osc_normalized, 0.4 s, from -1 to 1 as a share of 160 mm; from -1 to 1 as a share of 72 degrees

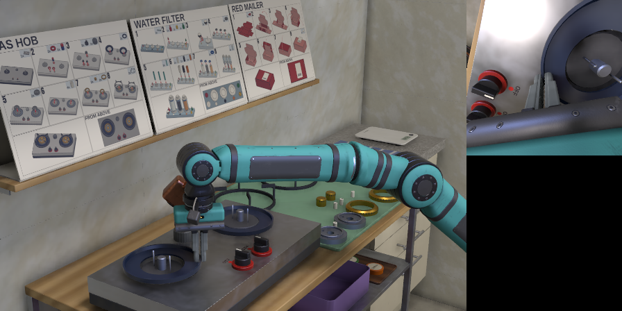R 726 720 114, 0 0 -100, 77 64 0, 5. Camera -75 1906 831, 49 -81 -31, -86 -51 0

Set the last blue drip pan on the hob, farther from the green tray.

[0.001, 0.002, -0.074, 0.000, 0.000, 0.000, 1.00]
